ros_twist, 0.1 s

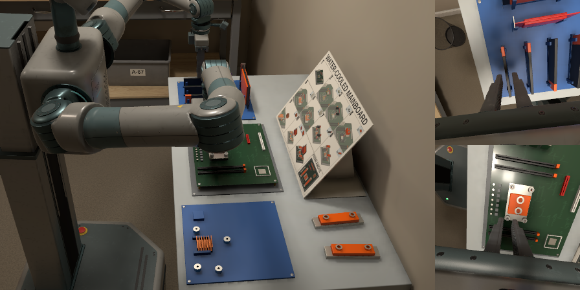R 457 -43 929, 0 0 -100, 99 11 0, 19. L 403 425 922, 0 0 -100, 10 -99 0, 23. Base. Camera 444 -1229 1863, 2 79 -61, 100 0 4

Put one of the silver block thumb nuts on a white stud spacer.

right_twist: {linear: {x: 0.025, y: -0.183, z: 0.062}, angular: {x: 0.00, y: 0.00, z: 0.54}}
right_gripper: {position: 0.030}
left_twist: {linear: {x: 0.000, y: 0.000, z: 0.000}, angular: {x: 0.00, y: 0.00, z: 0.00}}
left_gripper: {position: 0.023}
cmd_vel: {linear: {x: 0.000, y: 0.000}, angular: {z: 0.00}}
